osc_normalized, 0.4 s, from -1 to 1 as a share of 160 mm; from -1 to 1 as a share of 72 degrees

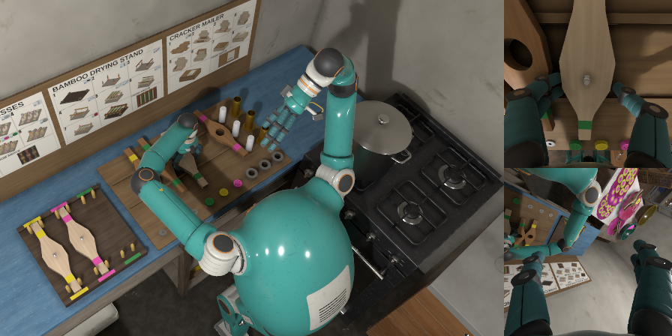R 181 37 636, 0 67 -75, -64 58 51, 126, tips 0 -75 146, 12 74 147, -12 74 147. L 548 31 37, -1 0 -100, -1 -100 0, 74, tips 0 46 146, 12 -45 147, -12 -45 147. Base. Camera -300 628 1600, 36 -42 -83, -61 -78 13

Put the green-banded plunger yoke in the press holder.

[0.000, 0.000, 0.000, 0.000, 0.000, 0.000, -1.00, 0.000, 0.000, 0.000, 0.000, 0.000, 0.000, 0.000, 0.000, 0.000, 0.089, -0.001, -0.007, 0.000, 0.000, 0.000, -0.20, 0.000, 0.000, 0.000, 0.000, -0.009, -0.003, 0.000, 0.000, 0.000, 0.000, 0.000, 0.000]
